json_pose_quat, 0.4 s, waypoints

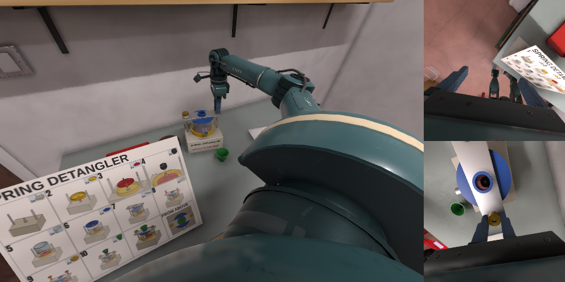R 464 -578 183, 1 1 -100, 74 -67 0, 25. L 463 230 390, 0 0 -100, 0 -100 0, 110. Base. Head -51 41. Camera 82 -65 552, 47 -58 -66, -78 -63 0
{"right": {"position": [0.464, -0.578, 0.183], "rotation": [0.003, -0.913, -0.407, -0.006], "gripper": 0.025}, "left": {"position": [0.463, 0.230, 0.390], "rotation": [0.000, 1.000, 0.000, 0.000], "gripper": 0.110}, "base": [0.000, 0.000, 0.000], "head": [-0.893, 0.723]}

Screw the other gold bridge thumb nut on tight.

{"right": {"rotation": [0.006, -0.999, 0.032, -0.003], "gripper": 0.020}, "left": {"position": [0.464, 0.230, 0.390]}, "head": [-0.890, 0.722]}
